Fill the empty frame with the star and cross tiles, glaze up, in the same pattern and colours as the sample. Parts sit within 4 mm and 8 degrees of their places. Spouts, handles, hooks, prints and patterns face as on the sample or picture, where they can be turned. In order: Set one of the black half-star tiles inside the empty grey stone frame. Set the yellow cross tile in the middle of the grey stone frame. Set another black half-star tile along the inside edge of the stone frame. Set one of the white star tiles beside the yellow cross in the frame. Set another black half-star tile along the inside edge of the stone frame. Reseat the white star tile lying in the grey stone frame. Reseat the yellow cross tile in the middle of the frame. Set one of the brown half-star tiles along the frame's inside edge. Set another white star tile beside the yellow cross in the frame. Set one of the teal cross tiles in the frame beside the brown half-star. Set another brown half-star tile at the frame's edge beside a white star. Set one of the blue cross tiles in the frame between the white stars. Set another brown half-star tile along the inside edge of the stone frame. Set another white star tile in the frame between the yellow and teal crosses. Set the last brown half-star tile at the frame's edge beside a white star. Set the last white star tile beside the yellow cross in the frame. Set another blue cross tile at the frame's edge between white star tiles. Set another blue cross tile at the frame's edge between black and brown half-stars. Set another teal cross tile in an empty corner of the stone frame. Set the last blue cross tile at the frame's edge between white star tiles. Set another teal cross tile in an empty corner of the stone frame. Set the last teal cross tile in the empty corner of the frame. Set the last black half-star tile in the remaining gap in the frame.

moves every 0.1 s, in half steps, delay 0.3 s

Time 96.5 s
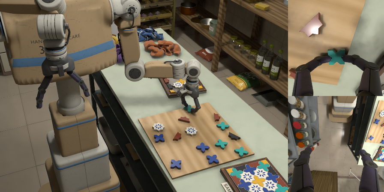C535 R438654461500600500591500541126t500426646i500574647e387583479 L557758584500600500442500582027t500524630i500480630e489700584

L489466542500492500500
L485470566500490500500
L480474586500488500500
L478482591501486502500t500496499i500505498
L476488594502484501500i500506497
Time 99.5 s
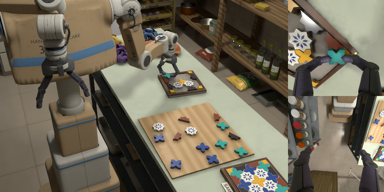C535 R438654461500600500591500541126t500426646i500574647e387583479 L535756657500600500414500552027t500523630i500480631e495697602

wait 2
L498498501t500499500i500503499
L498500501t500499500i500501500
Lt500502500i500498500
Lt500504500i500496500
L498494501
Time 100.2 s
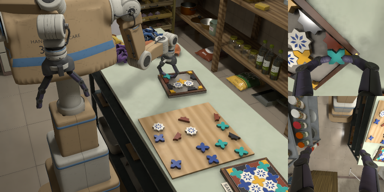C535 R438654461500600500591500541126t500426646i500574647e387583479 L535757657500600500414500552027t500523630i500480631e495697602

L498490501i500497500
L499482498t500500501i500498500
L501474496t500499500
L509470481500498500500t500499500
L523470463t500504500i500495500
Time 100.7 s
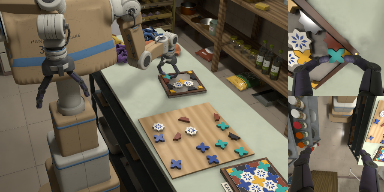C535 R438654461500600500591500541126t500426646i500574647e387583479 L535756657500600500414500552035t500527630i500476631e495697602

L536480436498496501500t500505500i500494499
L545492415498496501500
L549496406500496500500
L546498402499496498500i500499500
L540498404498494499500
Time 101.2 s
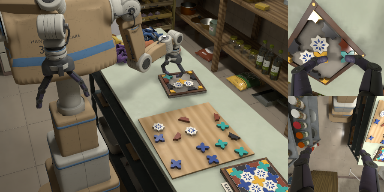C535 R438654461500600500591500541126t500426646i500574647e387583479 L541750646500600500413500550042t500530630i500471631e495698598

L533498404498494499500
L527496401498496499500
L518496400498496499500
L511496397498494499500
L501498400
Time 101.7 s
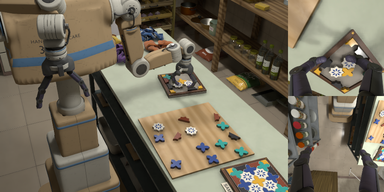C535 R438654461500600500591500541126t500426646i500574647e387583479 L553750620500600501411499546045t500531630i500469630e492699591

L495498400498496501500
L488498397498494501500
L481496395
L478498398498496499500
L478508415498496499500
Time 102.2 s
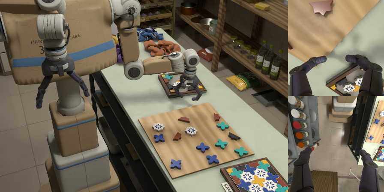C535 R438654461500600500591500541126t500426646i500574647e387583479 L555750591500600501409499542045t500531630i500469630e488700587

L483516432498496501500
L488518456
L491516474
L495512489
L498510499
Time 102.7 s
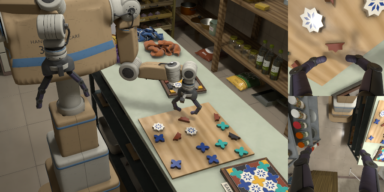C535 R438654461500600500591500541126t500426646i500574647e387583479 L550753568500600500408500538045t500531630i500469630e485700586

hold
L498500501
hold
hold
hold
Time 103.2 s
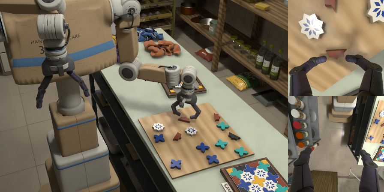C535 R438654461500600500591500541126t500426646i500574647e387583479 L550756565500600500408500538045t500531630i500469630e485700585

L497502505500496500500
L497508505500492500500
L497510503
L498508501t500493500i500505500
L498504501
Li500505500
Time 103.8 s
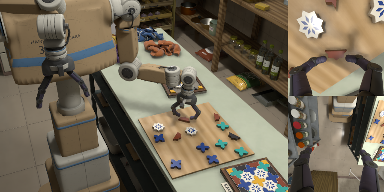C535 R438654461500600500591500541126t500426646i500574647e387583479 L549758566499600500406500535045t500531630i500469630e484700585

Lt500502500i500502500
Lt500500499i500504499
Lt500499499i500505498
L499496502
L499492502t500496499i500505498
L499484502i500504499
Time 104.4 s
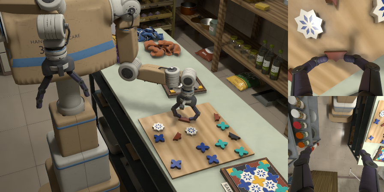C535 R438654461500600500591500541126t500426646i500574647e387583479 L549759565500600500406500535037t500527630i500473631e484700585

L499476504i500505499
L501468510499498498500t500495498i500506498
L506466528500492500500i500508497
L513466546500486500500t500494498i500509497
L522468573500480500500
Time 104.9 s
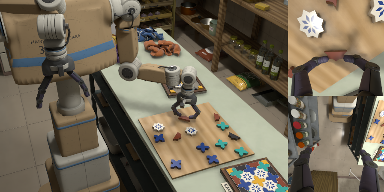C535 R438654461500600500591500541126t500426646i500574647e387583479 L550757566500600500406500535035t500526630i500474630e484700585

L524474593502474499500
L520480602502470499500
L514486604500470500500
L503492601500470500500
L493496602502470499500
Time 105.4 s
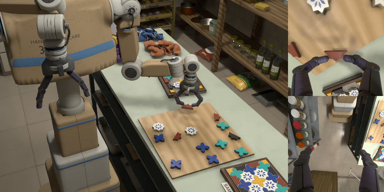C535 R438654461500600500591500541126t500426646i500574647e387583479 L554749581500600500402500520035t500526630i500474630e487700587

L484498606502470499500
L478500601502472501500
L477508587502476501500
L479516568502480499500
L484520546502486499500
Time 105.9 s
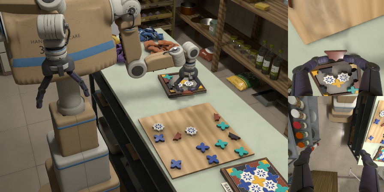C535 R438654461500600500591500541126t500426646i500574647e387583479 L555747609501600499400500492035t500526630i500474630e490700591

L489518528502492499500
L493514512
L495510504
L498504501
L498500501
